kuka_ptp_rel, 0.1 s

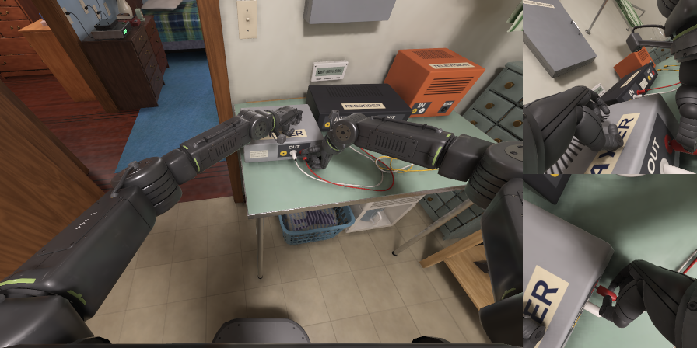R joints 83 41 -101 80 95 -51 134, 611 -141 34, 24 82 -52, 6 -55 -83, 2, tips 15 28 90, 15 48 91, 6 38 52, -8 36 46, -18 36 42. L joints 68 6 -72 55 68 -19 4, 689 -117 103, 30 -46 -83, -66 53 -53, 11, tips 15 -23 88, 14 -57 91, 5 -36 63, -8 -34 56, -18 -33 50. Torso joints 742. Base. Head 0 50. Camera 127 0 530, 64 0 -77, 0 -100 0

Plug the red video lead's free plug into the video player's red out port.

R: PTP_REL {A1 -0.13, A2 -0.54, A3 0.22, A4 -1.00, A5 0.32, A6 -0.20, A7 -0.56}
R: GRIP(0.0)
L: PTP_REL {A1 0.02, A2 -0.05, A3 -0.02, A4 -0.14, A5 0.28, A6 0.03, A7 -0.26}
L: GRIP(20.1)
